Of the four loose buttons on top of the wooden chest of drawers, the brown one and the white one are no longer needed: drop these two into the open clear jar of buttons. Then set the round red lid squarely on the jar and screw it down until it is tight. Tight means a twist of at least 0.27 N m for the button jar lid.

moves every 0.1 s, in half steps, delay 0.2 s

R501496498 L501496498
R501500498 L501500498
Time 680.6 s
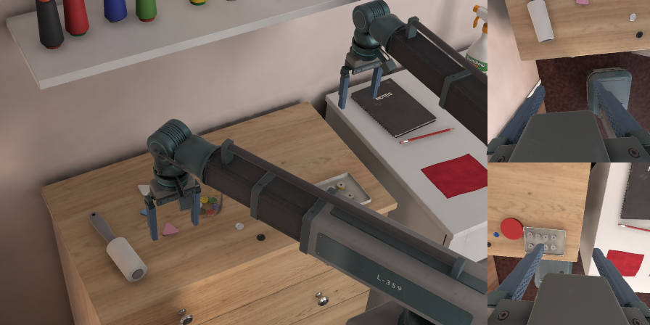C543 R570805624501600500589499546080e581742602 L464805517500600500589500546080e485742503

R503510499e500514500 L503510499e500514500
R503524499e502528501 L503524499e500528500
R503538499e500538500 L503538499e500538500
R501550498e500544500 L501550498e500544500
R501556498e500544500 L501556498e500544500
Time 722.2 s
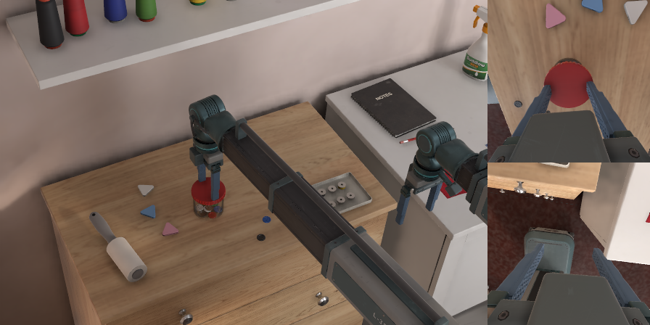C543 R603843567500600501587500550080e615781545 L478843583501600500460500591058e492781563

L497500501501608503500
L497500501502608501500
L497500501502610501500
L497500501502608501500
L497498501501608503500
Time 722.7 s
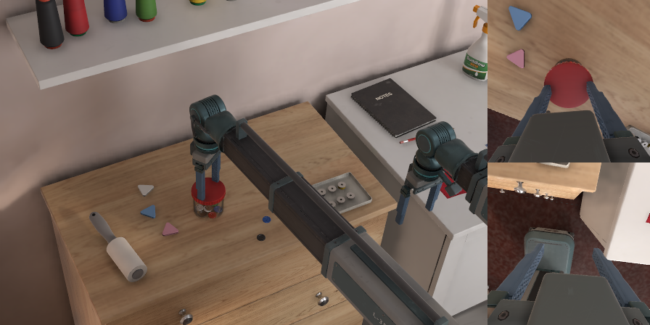C543 R603843567500600501587500550080e615781545 L478843583500600500556500583058e493781563

L497498501501608503500
L497498501500608500500
R500498500 L497498501499610502500
L497498501501602503500
L497498501502564501500
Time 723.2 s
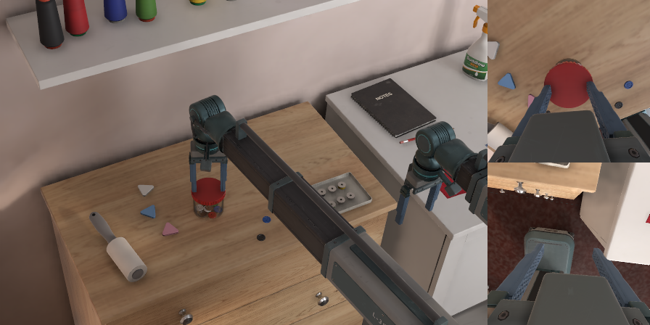C543 R603844567500600501587500550080e615781545 L478843583501600500600499497058e493781563

hold
hold
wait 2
R500500500 L497500501
R500502500 L497502501
hold
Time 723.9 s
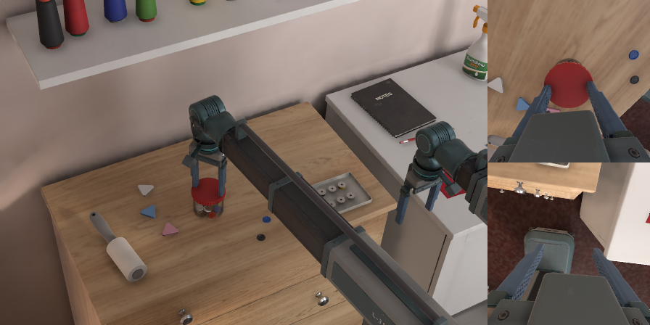C543 R603844567500600501587500550080e615781545 L478844583501600500592500460058e493781562

hold
hold
L497502501501528503500
L497502501501556503500
L497502501501568503500
L497502501501568503500
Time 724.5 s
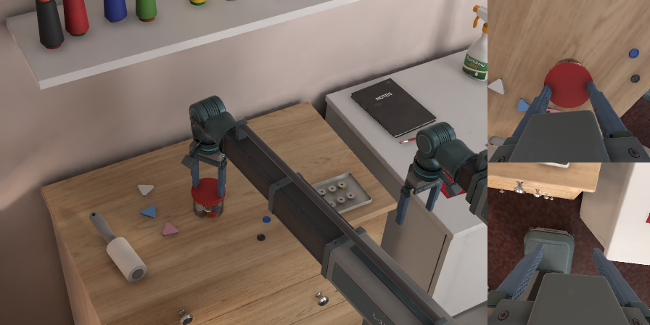C543 R603844567500600501587500550080e615781545 L478844583500600501585500447058e492781563

L496500502501562503500
L496500502501554503500
L497500501502544501500
L497500501502534501500
hold
